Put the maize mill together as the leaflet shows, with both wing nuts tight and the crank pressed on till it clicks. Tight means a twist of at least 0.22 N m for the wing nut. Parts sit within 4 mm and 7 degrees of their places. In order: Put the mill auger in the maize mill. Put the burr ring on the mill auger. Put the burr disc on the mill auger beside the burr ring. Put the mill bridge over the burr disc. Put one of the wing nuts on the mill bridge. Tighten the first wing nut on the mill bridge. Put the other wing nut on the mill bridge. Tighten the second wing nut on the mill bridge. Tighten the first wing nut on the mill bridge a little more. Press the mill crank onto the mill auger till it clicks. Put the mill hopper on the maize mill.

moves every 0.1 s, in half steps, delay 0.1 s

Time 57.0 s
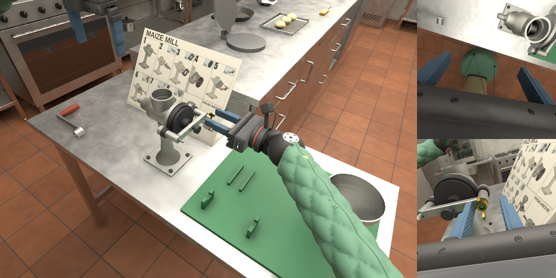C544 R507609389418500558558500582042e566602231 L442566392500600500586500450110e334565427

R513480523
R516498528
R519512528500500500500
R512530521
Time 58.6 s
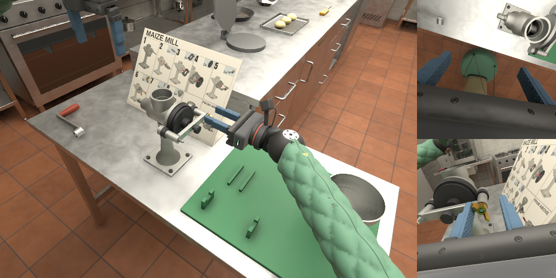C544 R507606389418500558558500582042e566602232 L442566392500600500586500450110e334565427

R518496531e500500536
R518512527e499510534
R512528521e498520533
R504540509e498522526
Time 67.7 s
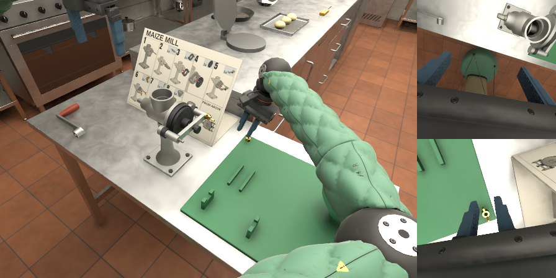C544 R536640406473596496424482563026e557579281 L442566392500600500586500450110e335565427

R519512518507478471500
R514508514506482477500
R508504509504488485500
R503500505502494492500
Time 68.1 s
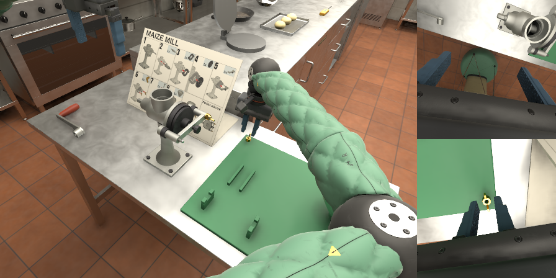C544 R541643410496600499412497548026e556577284 L442566392500600500586500450110e335565427

hold
R497496499
hold
R497500499
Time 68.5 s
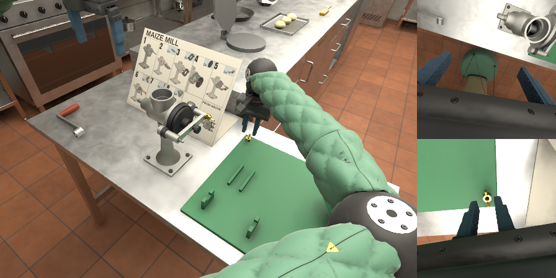C544 R542644411500600499411500546026e555576285 L442566392500600500586500450110e335565427

R499514503502506499500
R502530506502512499500
R502532506500510500500e492520524
R499524503e493516522
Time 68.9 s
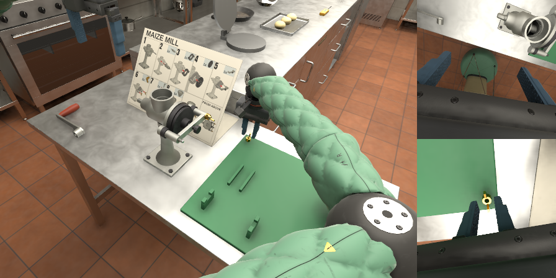C544 R542648412500600500414500550026e555578286 L442566392500600500586500450110e335565427

R497510499e494512516
R498504497
hold
hold
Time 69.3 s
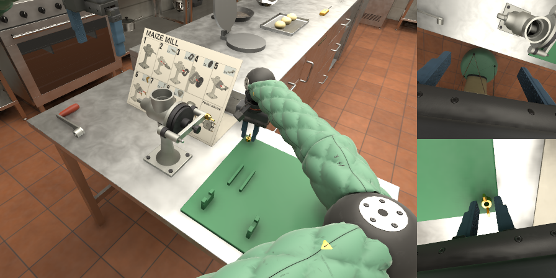C544 R542651412500600500414500551026e555579286 L442566392500600500586500450110e335565427

hold
hold
R498494501
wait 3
R499496498502500499474
hold
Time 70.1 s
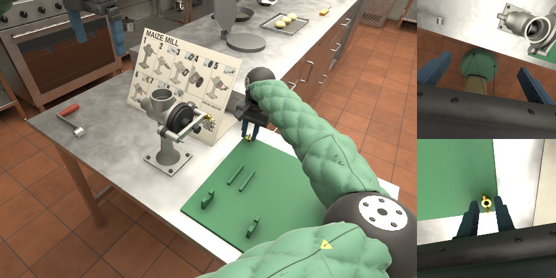C544 R543651412500600500414500551026e555579286 L442566392500600500586500450110e335565427

R497496499
hold
hold
hold
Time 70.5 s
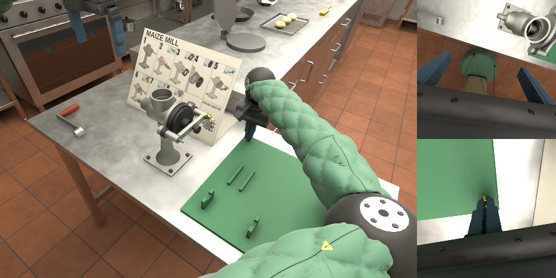C544 R543651412500600501414500551003e555579286 L442566392500600500586500450110e335565427

R496484498498502501500
R494460494499502503500
R486448486502504511500
R473456470503510522500
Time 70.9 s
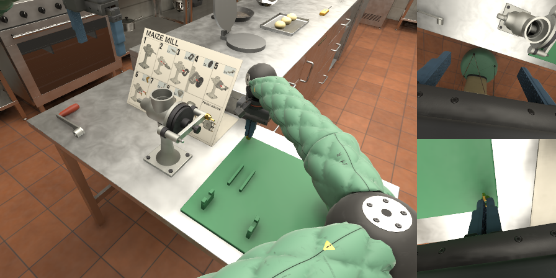C544 R542646412499600500414499552003e555578286 L443566392500600500586500450110e335565427

R464468461504514531500
R462474458505516535500
R459474457505516535500e517526457
R458474456505516535500e516522456
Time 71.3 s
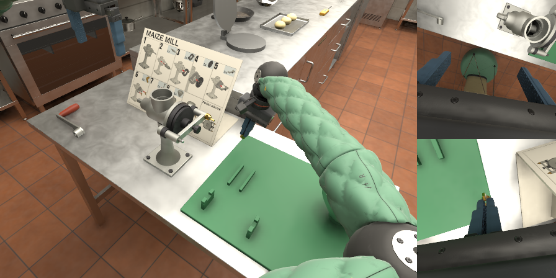C544 R535640404478597505422479560003e559580276 L443566392500600500586500450110e335565427

R459474457505516535500
R459474457506516537500
R461472456506516537500
R461470456505516535500
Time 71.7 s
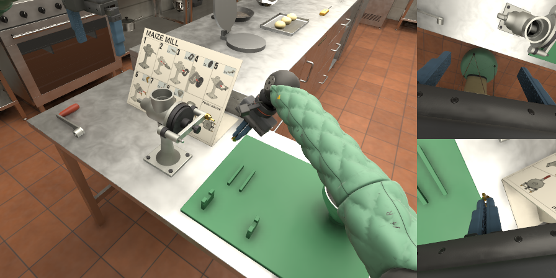C544 R527635395455589512437459566003e563584264 L442566392500600500586500450110e334565427

R462470458505516535500
R460470459506516537500
R461472456506516537500e508528447
R462470458505516535500
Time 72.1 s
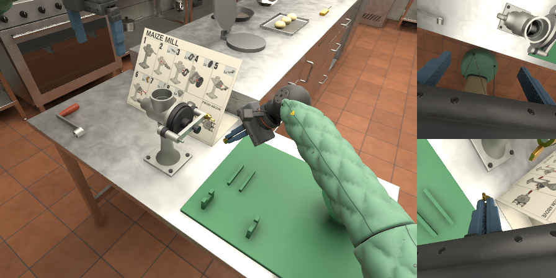C544 R520630386436574521458443571003e566590250 L442566392500600500586500450110e334565427

R463470460505516535500
R463470460505514535500
R464470457506516537500
R467468457505516535500
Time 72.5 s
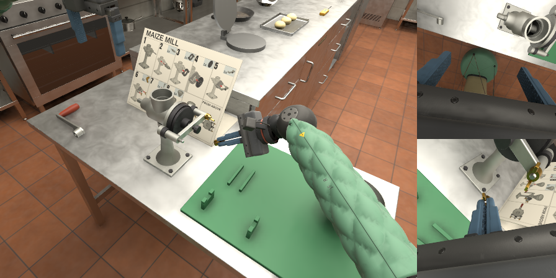C544 R513624378423556532481433572003e567594236 L442566392500600500586500450110e334565427

R467470457505516535500
R465470459505514535500e496518445
R466468460505516535500
R468468459506516534500
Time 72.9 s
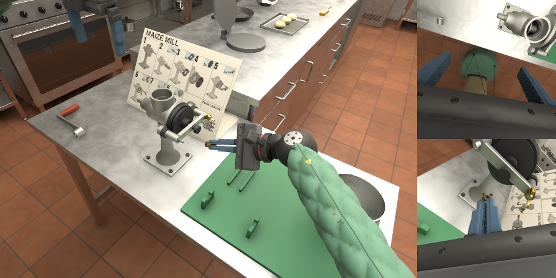C544 R506618369416534542507430571003e566599222 L442566392500600500586500450110e334565427

R469470458506516534500
R469470458506514534500
R468470464505514533500
R467474472505512528500
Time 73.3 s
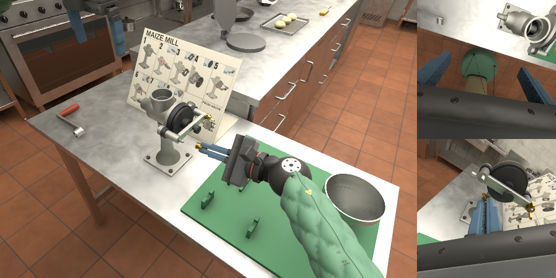C544 R500612361416511553532432566003e564602208 L442566392500600500586500450110e334565427

R468480485503508522500
R473488499
R483496507
hold
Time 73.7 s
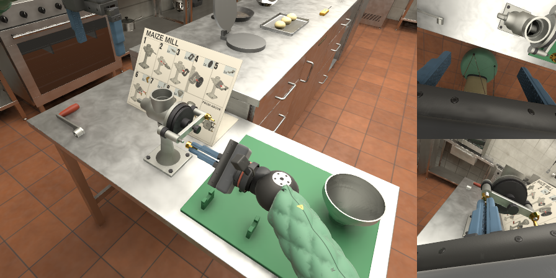C544 R495610359418500557544436563003e563604203 L442566392500600500586500450110e334565427

hold
R496496498
hold
hold
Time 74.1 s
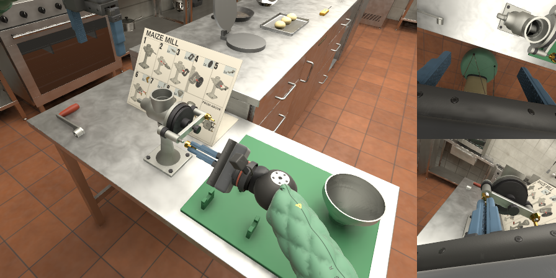C544 R494610359418500557544436563003e563604203 L443566392500600500586500450110e334565427

R492496503502502499500
R489496505
R487498506
R487498506
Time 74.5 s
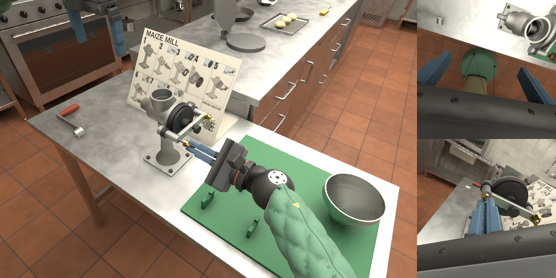C544 R493610360418500558544435562003e563604204 L442566392500600500586500450110e334565427

R487496506
R487496506
R487496506
R487498506495500503500
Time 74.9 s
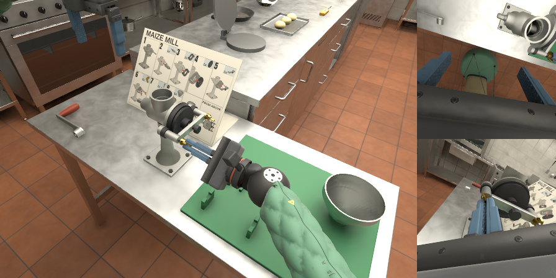C544 R491610361418500558544435562003e563605206 L442566392500600500586500450110e334565427

R492496503470500523500e504490517
R494498502440500543500
R496496501425498553500
R496496501425498553500
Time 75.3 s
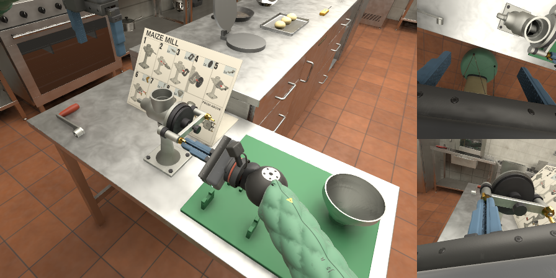C544 R490610362418500558554465576003e564603207 L443566392500600500586500450110e335565427

R496496501453500534500
R496496501481502515500
hold
hold
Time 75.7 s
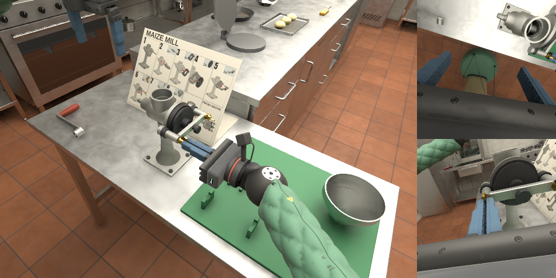C544 R490610362418500558558499582003e564601207 L443566392500600500586500450110e334565427

R496496501500500500539
hold
hold
hold
R497498499
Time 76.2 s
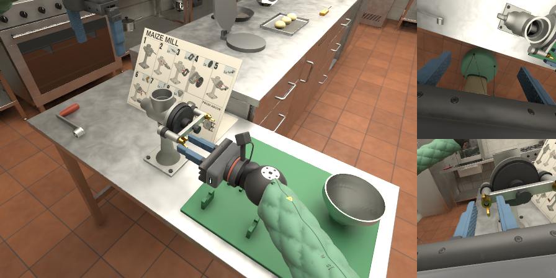C544 R490610362418500558558499582042e564601207 L442566392500600500586500450110e334565427

hold
R493498497
R483496497498500501500
R478506493
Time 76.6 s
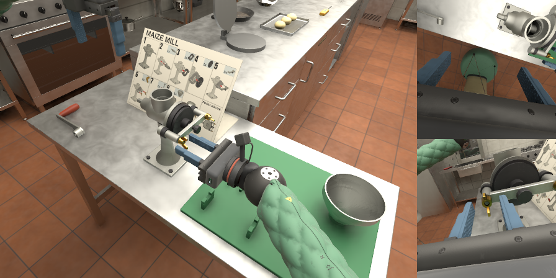C544 R489610362418500558558499582042e564601207 L443566392500600500586500450110e334565427

R482524491e501502509
R486530486e499504503
R483520478e498506494
R478506471
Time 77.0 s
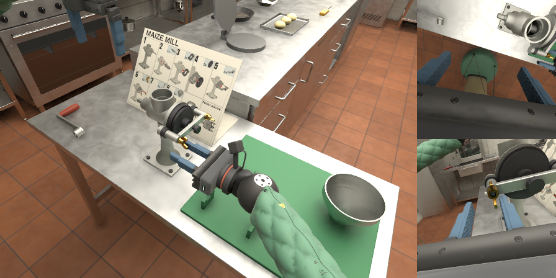C544 R486614360418500558558500582042e564601207 L443566392500600500586500450110e334565427

R477492470
R479474476
R484460484
R492452496
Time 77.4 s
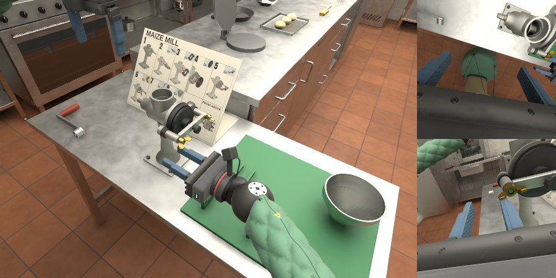C544 R483612354419500558558500581042e563601202 L442566392500600500586500450110e334565427

R502450506
R509460518
R517478525
R519498528
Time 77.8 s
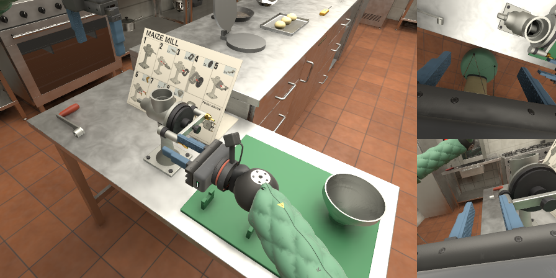C544 R484604356418500558558500582042e563599203 L442566392500600500586500450110e334565427

R518512527
R512526521
R505540511
R496544498e501512509
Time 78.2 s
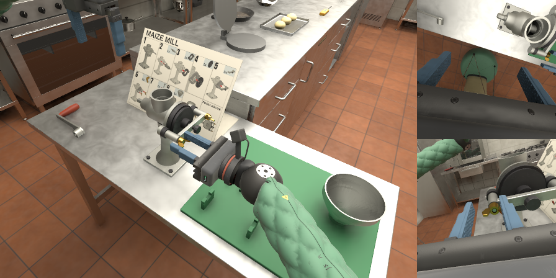C544 R487608361418500558558500582042e564600207 L443566392500600500586500450110e335565427

R488540486
R480522477
R477510472
R478490471
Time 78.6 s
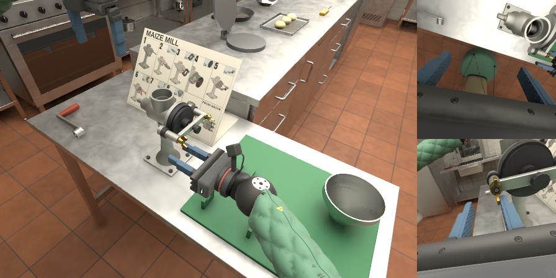C544 R485615358419500558558500581043e564602206 L443566392500600500586500450110e334565427

R479474473
R486460483
R491452494
R499452506
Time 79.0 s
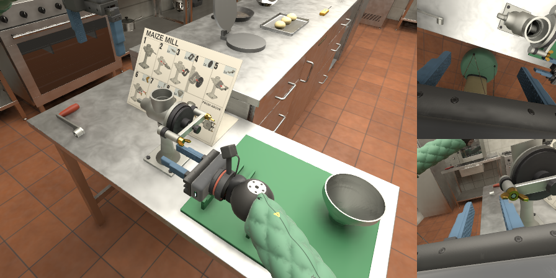C544 R482610354419500558558500581042e563601202 L442566392500600500586500450110e334565427

R508460516
R515478526
R520492530
R518508527e506502534
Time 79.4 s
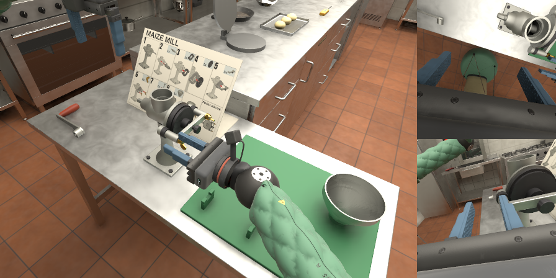C544 R484604358418500558558500582041e563599204 L442566392500600500586500450110e334565427

R512526521
R505540511
R498546501
R489540488
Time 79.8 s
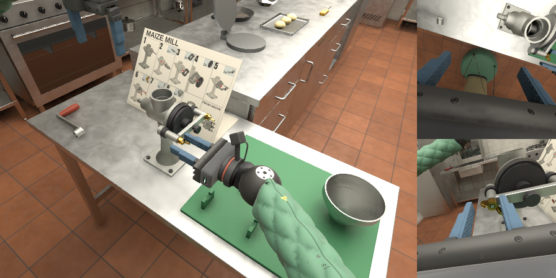C544 R487610361418500558558500582042e564600208 L442566392500600500586500450110e334565427

R480524477
R477508472
R475494471
R478478474
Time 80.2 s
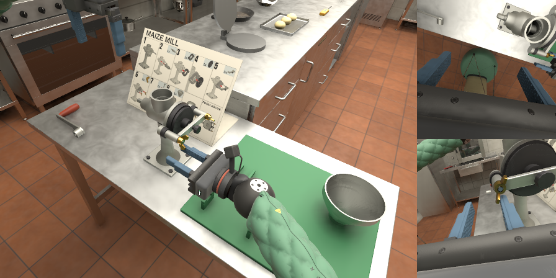C544 R484615357419500558558500581043e563602205 L442566392500600500586500450110e334565427

R485460481
R493452493
R501450504
R508458516e506490523
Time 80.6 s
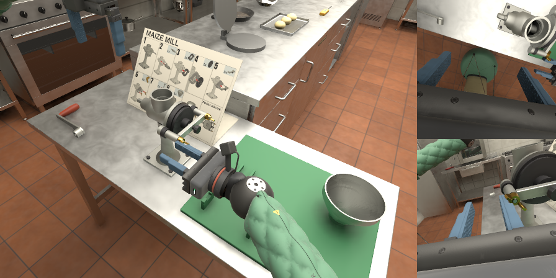C544 R482608355419500558558501581042e563601202 L442566392500600500586500450110e334565427

R514476524e507494532
R518494527e507502532
R518510527e507506532
R514514522e505510528
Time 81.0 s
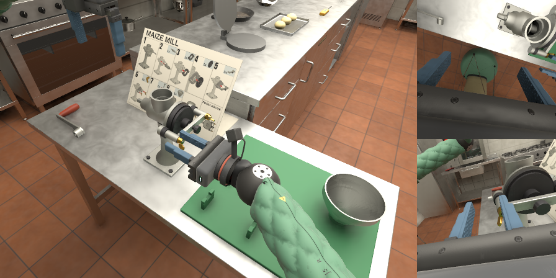C544 R485605359418500558558500582041e564599206 L442566392500600500586500450110e334565427

Re503506519
hold
hold
hold
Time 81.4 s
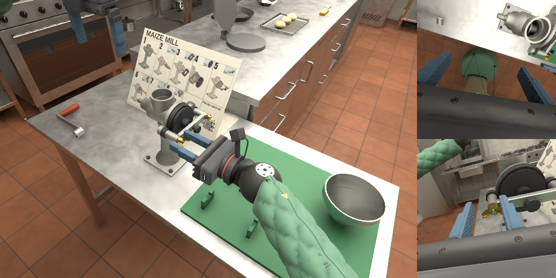C544 R487606361418500558558500582042e564600208 L442566392500600500586500450110e335566427

R497516499
R497536499
R494544494
R487538487
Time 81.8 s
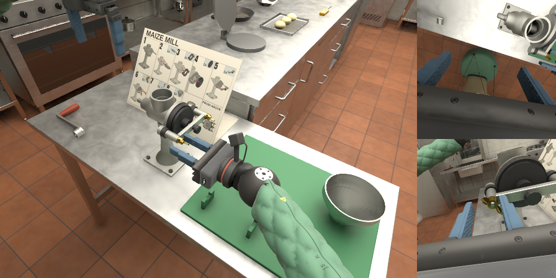C544 R487610361418500558558500582042e564601208 L442566392500600500586500450110e335566427

R480520477
R475504471
R475484471
R480470475
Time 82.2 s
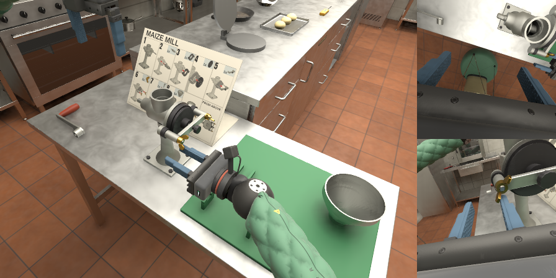C544 R483615357419500558558500581043e563602205 L442566392500600500586500450110e335566427

R488458486
R496452498
R504452509
R511464519e506490527
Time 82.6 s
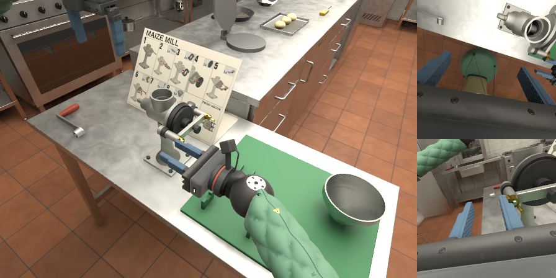C544 R482607355418500558558500582042e563601202 L442566392500600500586500450110e335566427

R515482526e507494532
R517496529e508498533
R515516526
R509532518
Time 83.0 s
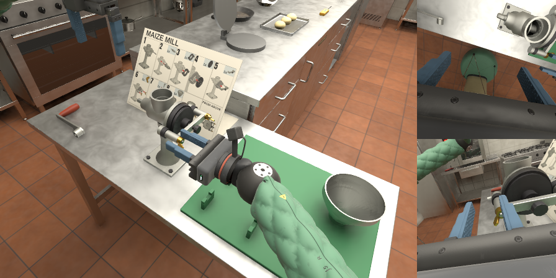C544 R485605360418500558558500582042e564598206 L442566392500600500586500450110e335565427

R503534508
R499528503
R502510506
R503490512
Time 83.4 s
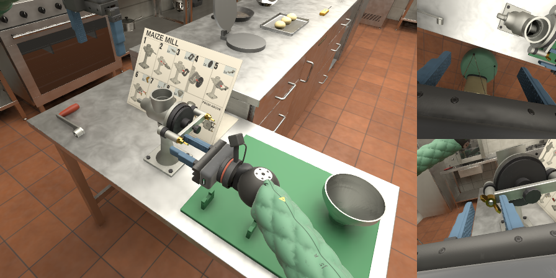C544 R487611362418499558558500582042e564601209 L443566392500600500586500450110e335566427

R501486509
hold
hold
R497496499500500500460
R497496499500500500460
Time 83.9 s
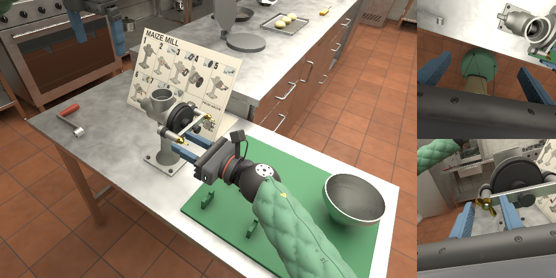C544 R487610364418500558558500582042e564601210 L442566392500600500586500450110e335566427

R497496499500500500461
hold
hold
R497498499495500503500
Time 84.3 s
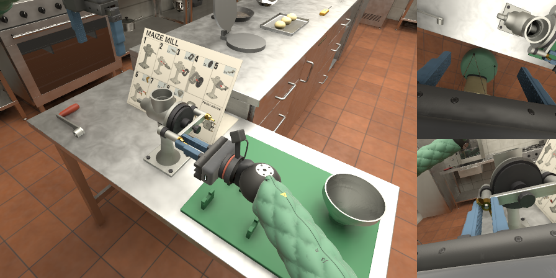C544 R487610364418500558558500582016e564601210 L442566392500600500586500450110e335566427

R497498499492500506500
R497498499493500504500
hold
hold
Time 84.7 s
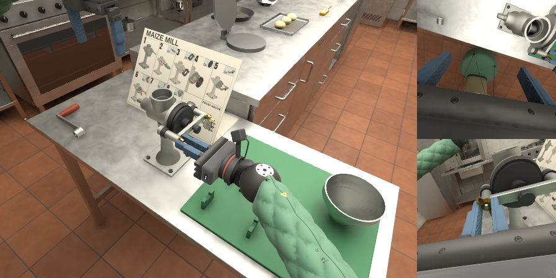C544 R487610364418500558558504582016e565601210 L442566392500600500586500450110e335566427

R497498499470500520500
R497498499442500539500
R497498499430500550500e503478512
R497498499435500546500
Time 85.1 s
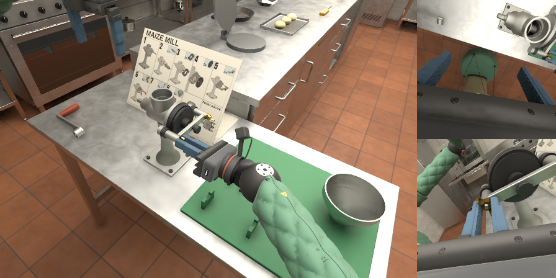C544 R487610364418500558554534577016e565599210 L442566392500600500586500450110e335566427

R497498499457500529500
R497498499480500513500
hold
hold
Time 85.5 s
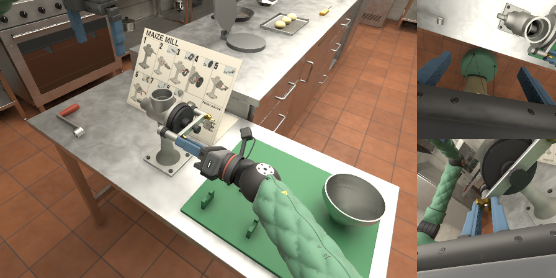C544 R487610364418500558546560565016e565596211 L442566392500600500586500450110e335566427

R497498499497500502526
hold
hold
hold
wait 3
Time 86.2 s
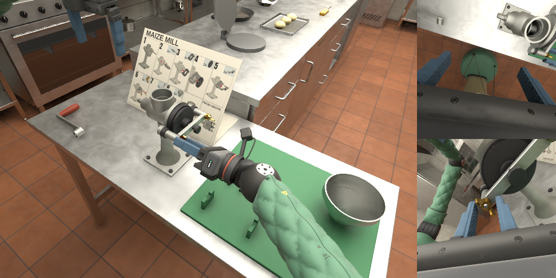C544 R487610364418500557545561565041e565596211 L442566392500600500586500450110e335566427

hold
R501496497
R520496487502500499500
R540496480507500496500
R545496499514500488500
